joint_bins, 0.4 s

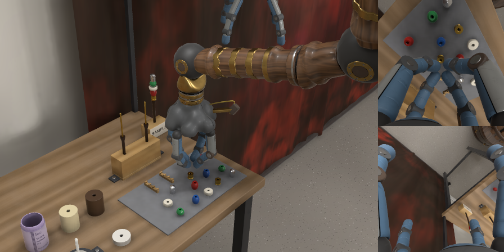R joints 16 18 -21 90 7 -107 -83, 659 -231 278, 0 0 -100, 0 100 0, 195, tips 0 -110 179, 109 0 179, 0 109 179, -109 0 179. L joints -86 22 101 80 -23 -76 0, 524 142 60, 0 0 -100, -98 -20 0, 15, tips 0 20 177, 15 0 175, 0 -15 176, -15 0 176. Torso joints 744. Camera -237 864 852, 61 -57 -55, -68 -73 0

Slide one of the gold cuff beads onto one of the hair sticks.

128 128 128 128 128 128 128 255 128 128 128 128 128 128 128 128 128 128 128 128 129 127 127 124 128 131 128 32 128 128 129 131 128 129 128 126 129 126 128 129 128
